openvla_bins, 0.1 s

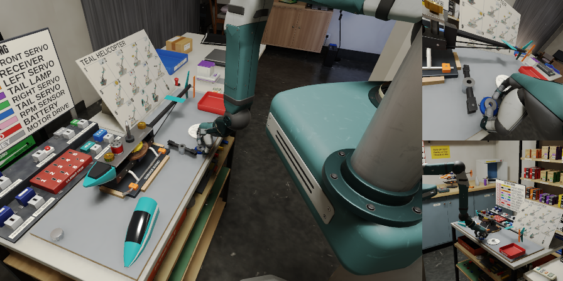R -37 30 892, -29 79 54, -32 -61 73, 12, tips 18 27 107, 18 65 108, 6 45 63. Base. Camera 604, 5 -78 -63

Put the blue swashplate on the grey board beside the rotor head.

128 127 127 128 128 128 33 128 126 129 128 130 129 128 128 128 128 128 128
